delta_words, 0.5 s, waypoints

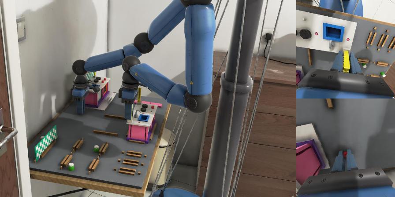R -282 743 1502, 0 100 0, -18 0 -98, 13. L -37 643 1285, 0 100 0, -18 0 -98, 22. Base. Camera 1536, 3 40 92, 100 -7 0

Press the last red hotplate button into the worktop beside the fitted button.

R right 69 up 47 near 22 tipaway 0 close 13 L left 50 up 3 tipaway 1 ccw 6 tipright 1 B500500500
